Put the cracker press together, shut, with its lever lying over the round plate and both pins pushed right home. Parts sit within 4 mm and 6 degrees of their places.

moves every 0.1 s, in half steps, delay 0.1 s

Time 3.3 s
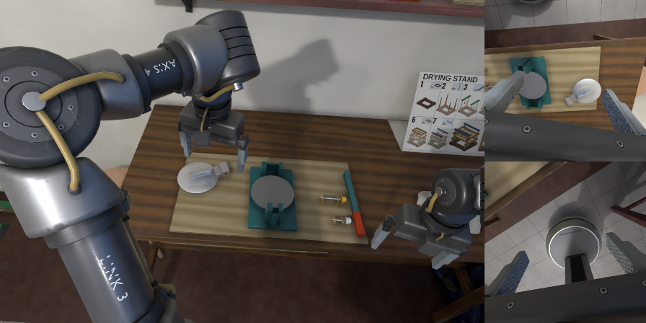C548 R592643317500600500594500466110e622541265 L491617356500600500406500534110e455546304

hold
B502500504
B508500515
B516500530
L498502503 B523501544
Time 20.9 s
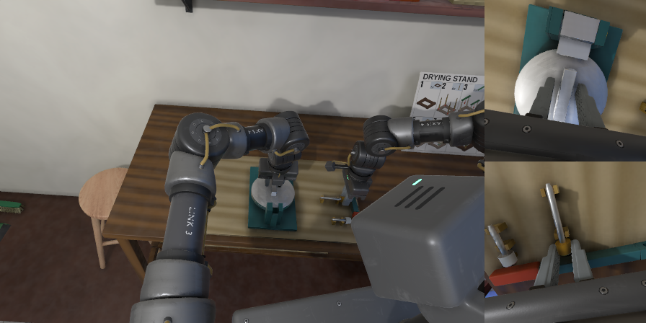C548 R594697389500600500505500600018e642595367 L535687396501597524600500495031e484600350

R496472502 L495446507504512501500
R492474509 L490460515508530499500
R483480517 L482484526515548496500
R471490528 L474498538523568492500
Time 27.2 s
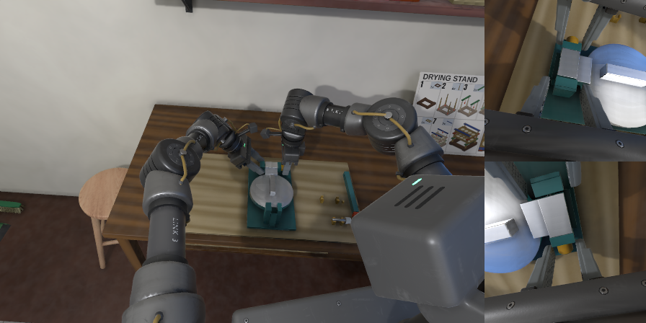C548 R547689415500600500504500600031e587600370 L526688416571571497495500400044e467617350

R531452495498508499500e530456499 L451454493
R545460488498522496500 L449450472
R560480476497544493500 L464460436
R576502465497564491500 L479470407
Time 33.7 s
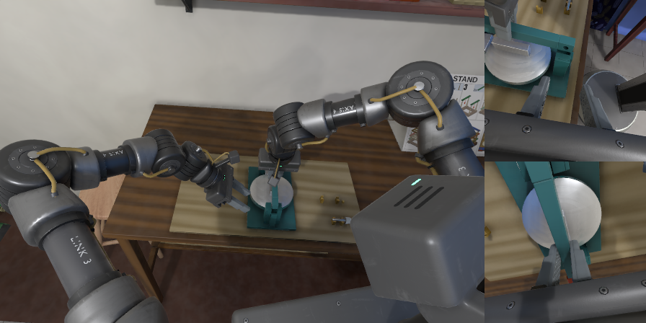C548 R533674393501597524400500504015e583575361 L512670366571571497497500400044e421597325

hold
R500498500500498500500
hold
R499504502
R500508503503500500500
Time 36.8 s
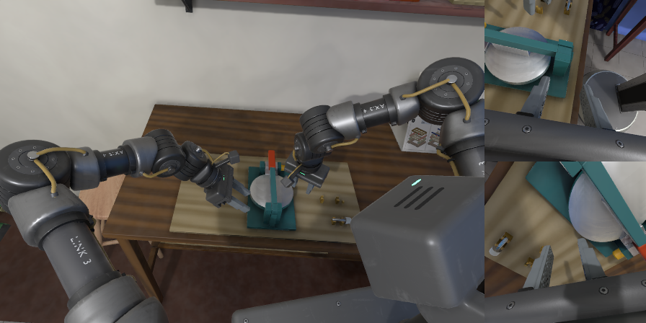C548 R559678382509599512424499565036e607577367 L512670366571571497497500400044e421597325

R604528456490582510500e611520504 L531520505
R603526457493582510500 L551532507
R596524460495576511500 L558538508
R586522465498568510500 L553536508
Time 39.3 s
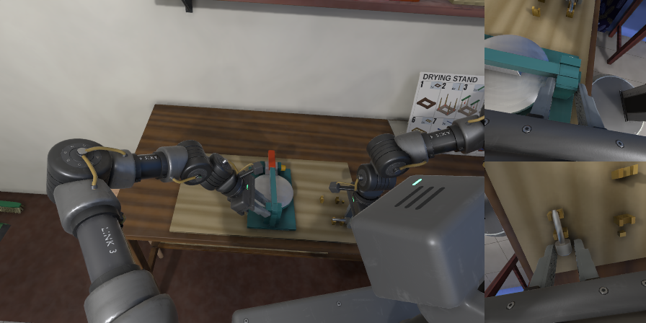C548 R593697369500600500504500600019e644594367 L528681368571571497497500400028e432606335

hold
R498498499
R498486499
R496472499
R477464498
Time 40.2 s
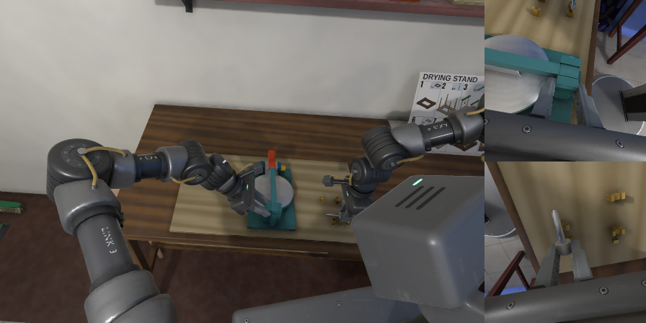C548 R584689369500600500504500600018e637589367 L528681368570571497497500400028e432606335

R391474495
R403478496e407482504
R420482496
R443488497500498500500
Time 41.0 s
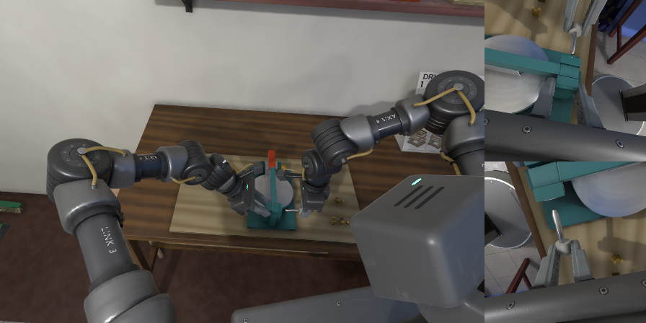C548 R554683367500600500503500600018e608585369 L528681368570571497497500400028e432605335

hold
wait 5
R493498500500502500500
R487498501500504500500
R483500500
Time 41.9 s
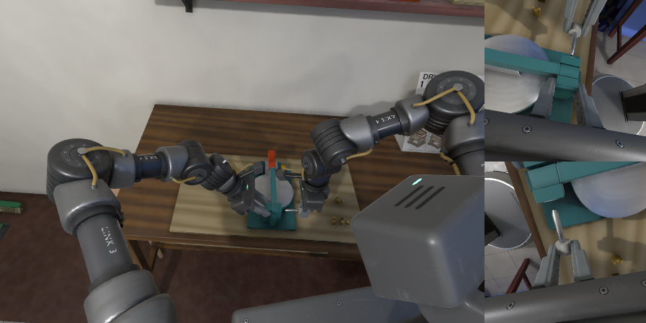C548 R553683367500600500504500600018e607585369 L528681368570571497497500400028e432605335

R483500500
R481500499
R478500500
R473500501
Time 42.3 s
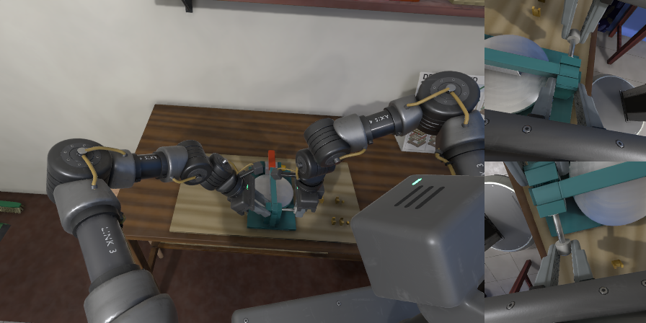C548 R550683367501600500505500600018e603585369 L528681368570571497497500400028e432605335

R464500502
R460500501
R458500500
R463500501
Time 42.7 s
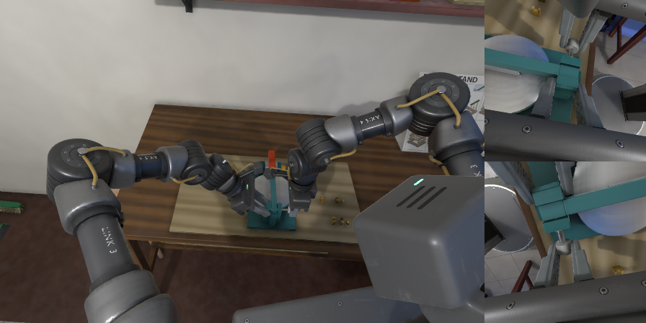C548 R545683368501600500505500600018e599586369 L528681368570571497497500400028e432605335

R467500502
R471500499
R473500501
hold
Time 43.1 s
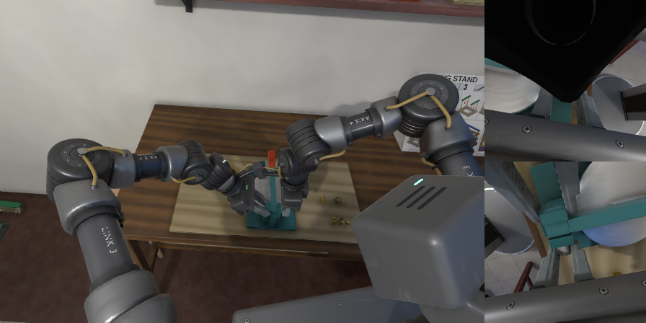C548 R540683368502600500505500600018e594586368 L527681368570571497496500400028e432605335

hold
hold
R486500500 L507496497
R490500500e506494499 L504496498
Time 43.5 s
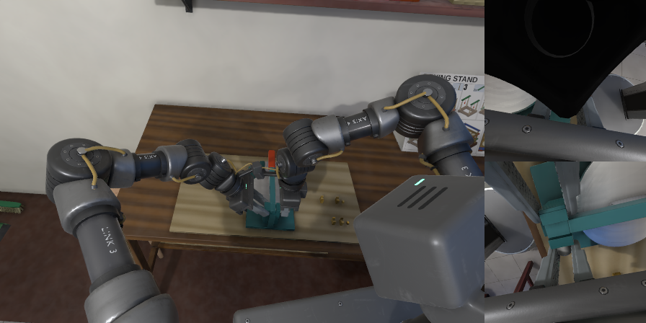C548 R540683368503600500505500600018e593586368 L527681368570571497495500400028e432605335

R496500499
R501500498 L501496498
hold
R501498498
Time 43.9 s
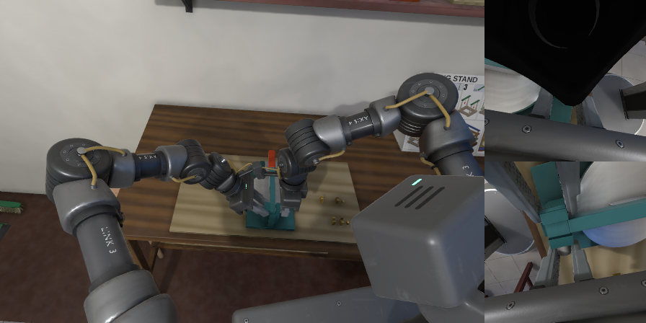C548 R540683368501600500505500600018e595585368 L527681368570571497495500400028e432605335

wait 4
R502498497
hold
hold
R502496497500500500513 L500496497501498498516
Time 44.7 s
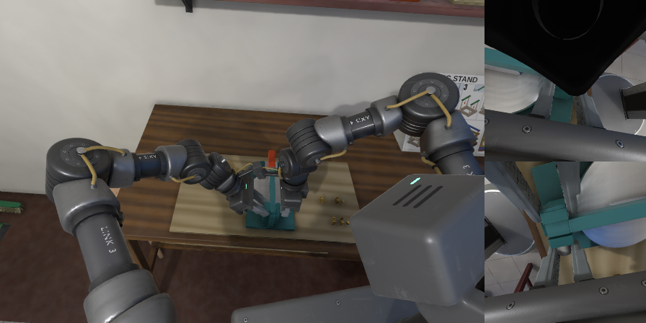C548 R540683368500600500505500600018e595585368 L527681368570571497495500400028e432605335

hold
hold
hold
R502496501 L496498502498498499500
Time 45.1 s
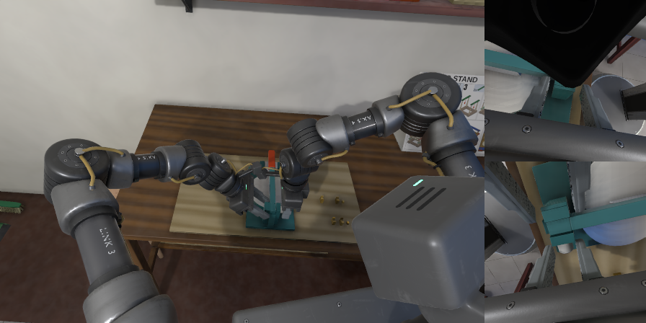C548 R540682367500600500505500600031e595585368 L527681368571571498496501400044e431605334

R506488502 L489490502
R514470500500500500529 L474474502500500500516
R522448496 L456456501
R528434498 L444444503
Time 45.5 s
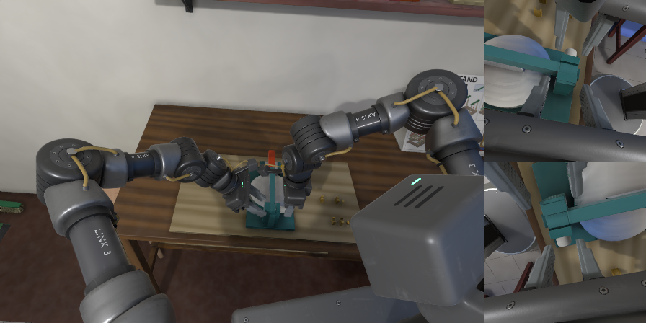C548 R543676367500600500505500600047e599581367 L522676369571571498497500400058e427602331

R531430497 L440440502
R528442498 L450450502
R521458498 L464464502
R513478499 L482480502
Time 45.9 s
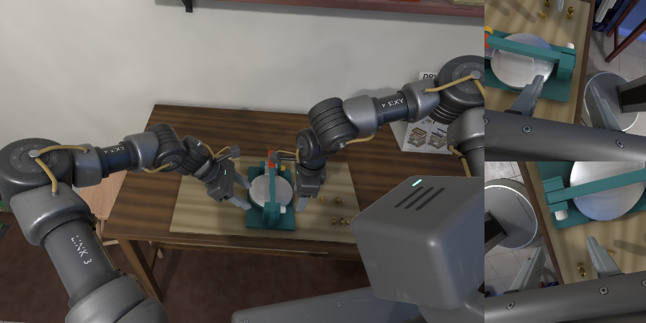C548 R548665367500600500505500600060e606573365 L512666369571571498497500400060e421596324

hold
R502498501
hold
hold
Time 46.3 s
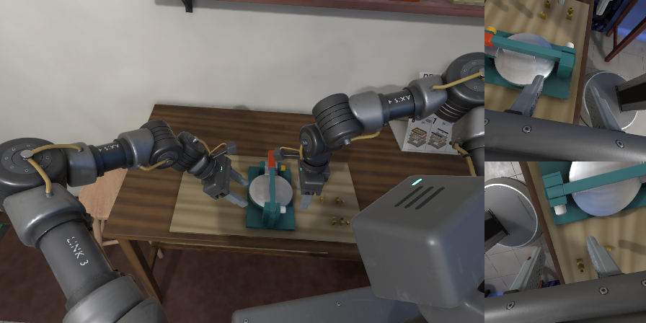C548 R549664367500600500505500600060e607573364 L511665369571571497496500400060e420595324

hold
hold
hold
R499502502 L500502500
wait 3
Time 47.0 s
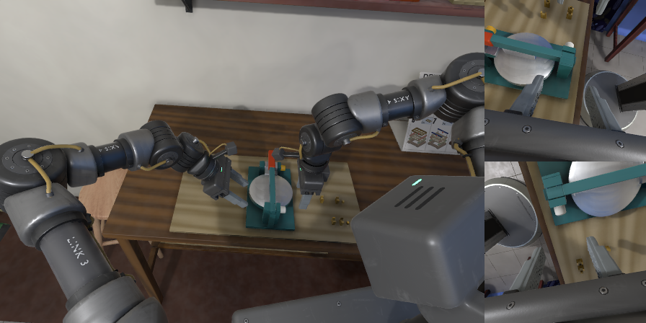C548 R549664367500600500505500600060e607573364 L511665369571571497496500400060e421595324

hold
hold
hold
hold
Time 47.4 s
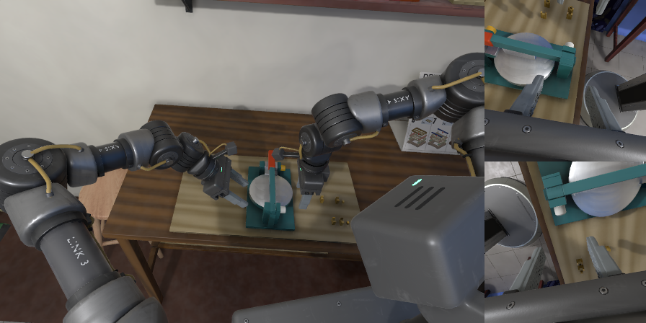C548 R549664367500600500505500600060e607573364 L511665369571571497496500400060e421595324

hold
hold
hold
hold
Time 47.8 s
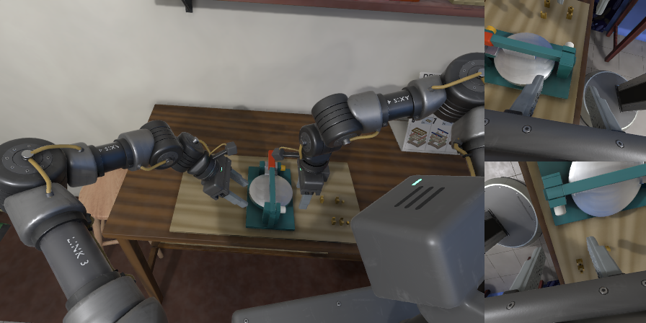C548 R549664367500600500505500600060e607573364 L511665369571571497496500400060e421595324

done
